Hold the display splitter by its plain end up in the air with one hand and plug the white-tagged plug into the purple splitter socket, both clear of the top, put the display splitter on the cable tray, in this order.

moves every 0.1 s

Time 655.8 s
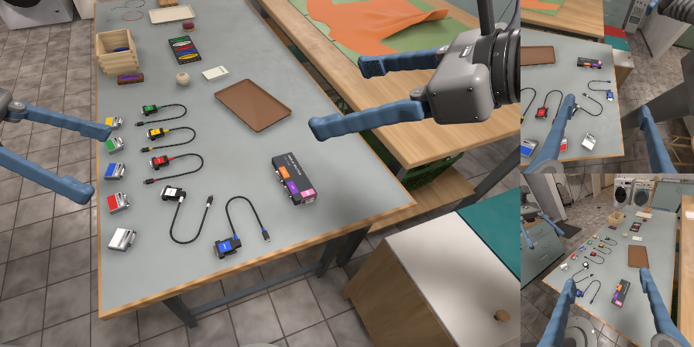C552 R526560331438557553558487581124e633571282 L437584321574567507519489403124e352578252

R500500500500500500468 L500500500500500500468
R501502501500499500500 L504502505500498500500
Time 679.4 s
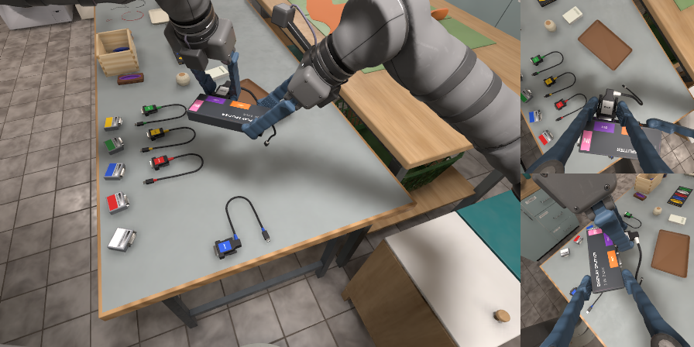C552 R497589352441577523536499593059e602579307 L480589373511593534595500468037e396522317

R498499497499494500500 L502499501502501499500
R498500497
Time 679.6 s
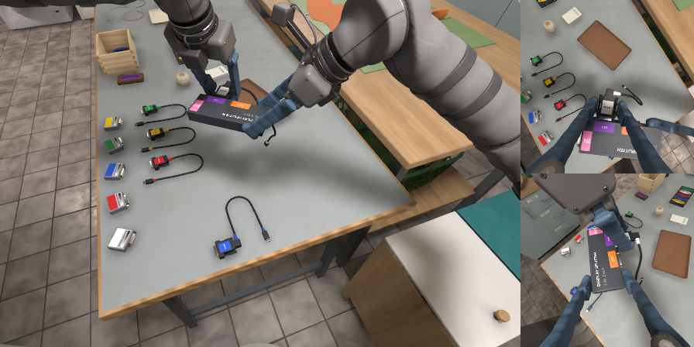C552 R497589352441578522534500594059e602578308 L480589373512593534595500468037e396522317

hold
L502499502
R498500497
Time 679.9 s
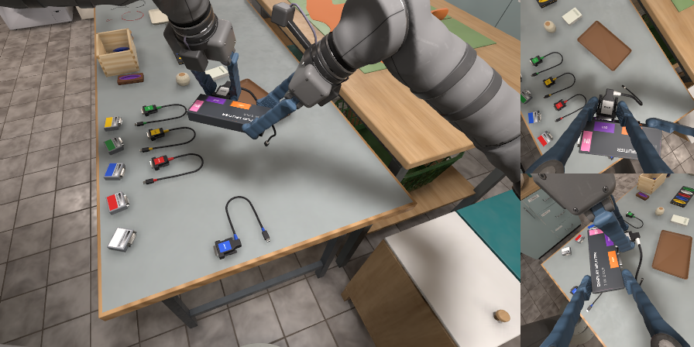C552 R497589352441578521533500594059e602578308 L480589373512593535595500468037e396523317

hold
hold
R498500497500498501500 L501499501e501496499
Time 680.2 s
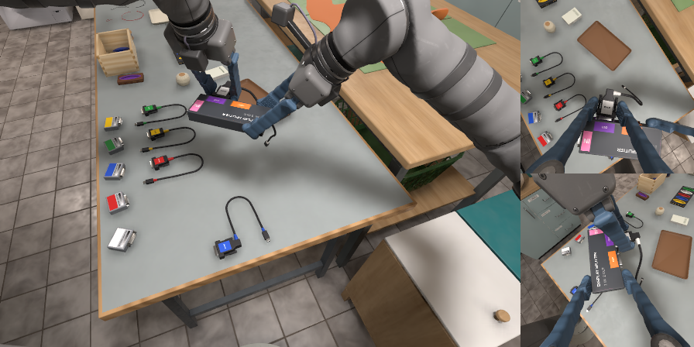C552 R497589352441578521534500594059e602578308 L480589373512593535595500468037e396523317

R498500498 L501499501501501500523
hold
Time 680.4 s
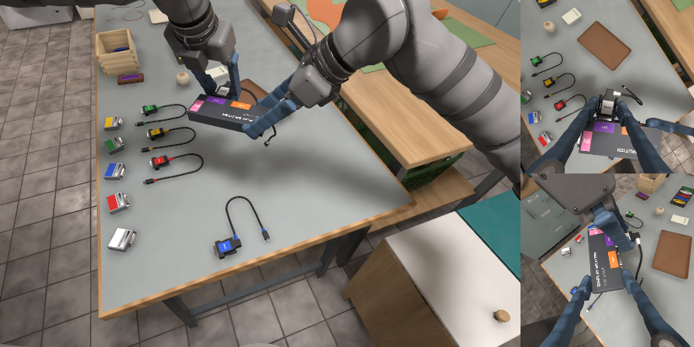C552 R497589352441578522534500594059e602578308 L480589373512593535595500468037e396522316

hold
hold
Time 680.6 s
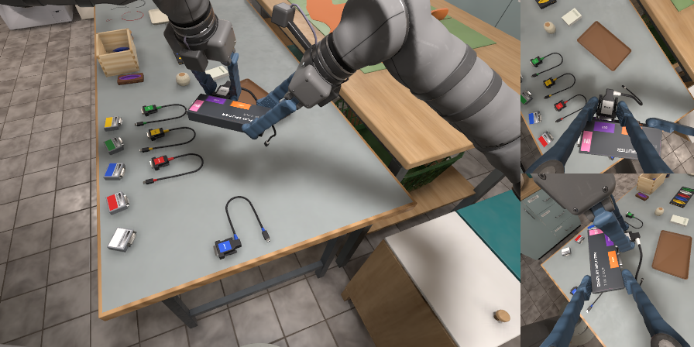C552 R497589352441577522534500594059e602579308 L480589373512593535595500467038e396521316

hold
hold
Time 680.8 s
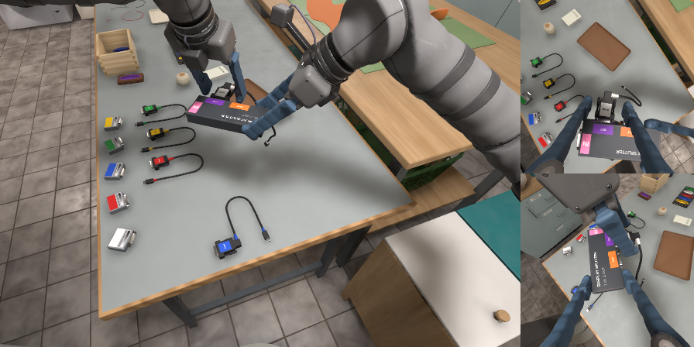C552 R496590352440578520532500595059e602578308 L480589373512593535594500467060e396521316

L500499500
L501491501
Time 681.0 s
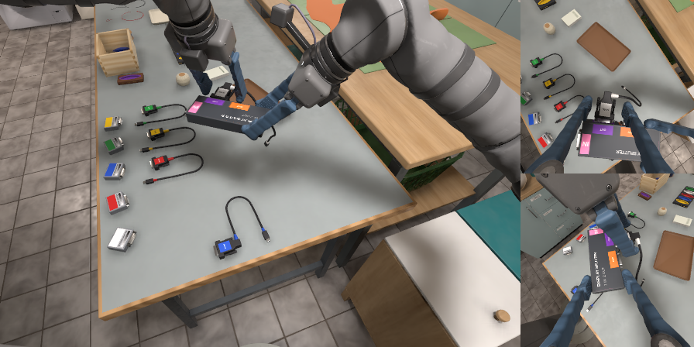C552 R496590352440578520532500595059e602578308 L480589373512593535594500467060e396521316

L499482503
L491473503
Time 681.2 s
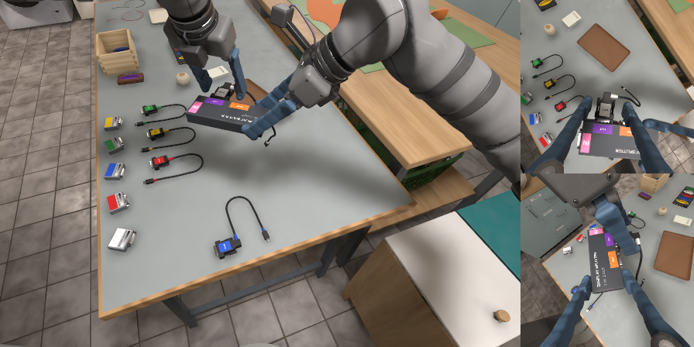C552 R496590352440578520532500595059e602578308 L480587373512593535594500467060e396520316

R500499501500501501500 L478470502
R501501509500502500500e496503501 L462473499
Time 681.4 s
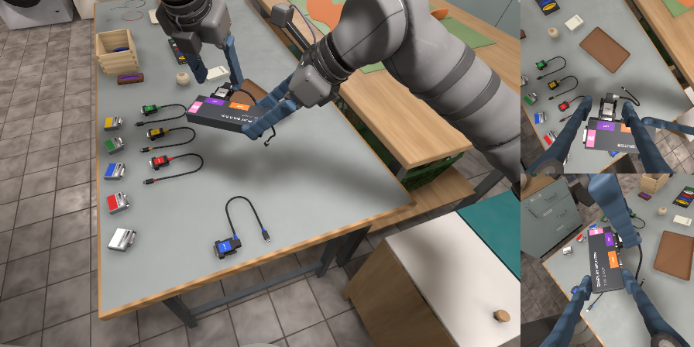C552 R496590352440578520532500595059e602579308 L479583374512593535594500467060e394518314

R502502520500503500500 L450479496
R503505534500505500500 L444486492
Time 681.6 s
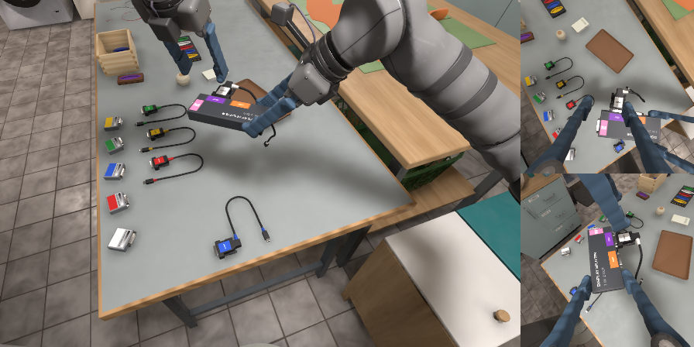C552 R497590353441578521533500594059e601579308 L472578374512593536594500467060e388518310

R504506545501507501500 L442490490
R505507553501508501500 L441494488
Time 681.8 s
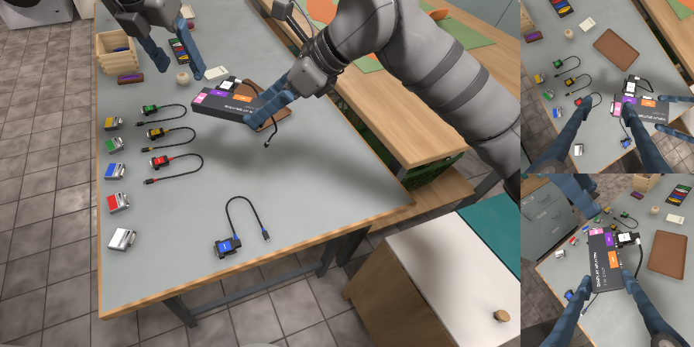C552 R497591360441578522536501593059e599579309 L462575372512593536594500467060e380519304

R505508558501509501500 L442496488
R505509560501509500500 L446498488
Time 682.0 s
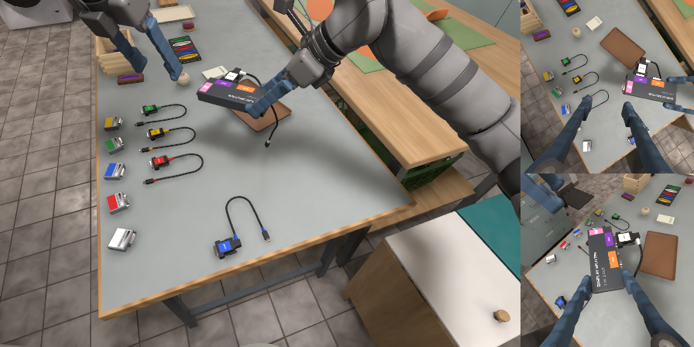C552 R498593372442578525541501591059e597578311 L449574369513593536594500467060e373521297

R505509561501509500500e476496512 L452499489
R505510561501509500500 L462499491
